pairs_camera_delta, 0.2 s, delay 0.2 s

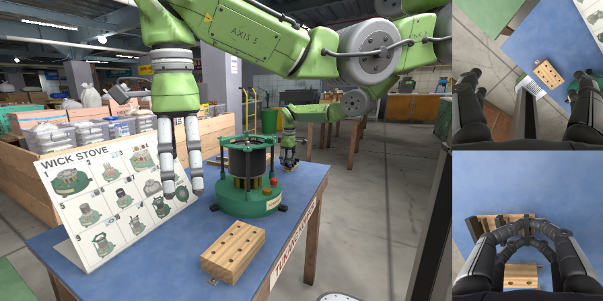R 311 67 1131, 4 96 28, -56 25 -79, 3, tips 19 -10 146, 18 8 146, -18 9 146, -18 -10 146. L -71 30 367, 4 96 28, -20 -27 94, 126, tips 18 83 141, 18 -82 142, -18 -82 142, -18 83 142. Base. Camera 1186, -4 -96 -28

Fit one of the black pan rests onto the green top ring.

R: position x=-5 y=-38 z=-14 rotation rx=+0.0 ry=-0.5 rz=-0.1 grip=-3 thumb thumb_x=+0 thumb_y=+16 thumb_z=-8 index index_x=+0 index_y=-23 index_z=-13 middle middle_x=+0 middle_y=-23 middle_z=-12 ring ring_x=+0 ring_y=+23 ring_z=-12 | L: position x=+0 y=+0 z=+0 rotation rx=+0.0 ry=+0.0 rz=+0.0 thumb thumb_x=+0 thumb_y=+0 thumb_z=+0 index index_x=+0 index_y=-1 index_z=+0 middle middle_x=+0 middle_y=+0 middle_z=+0 ring ring_x=+0 ring_y=+0 ring_z=+0 | base forward=+0 left=+0 turn_left=+0.0
